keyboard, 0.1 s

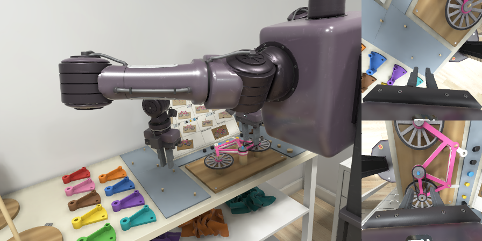R 210 481 917, 0 100 0, -53 0 85, 42. L -104 446 752, 1 100 0, 85 0 -52, 19. Base. Camera 1376, -5 37 93, 99 13 0

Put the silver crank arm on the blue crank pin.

R> d5 r8 w12 e6 x24
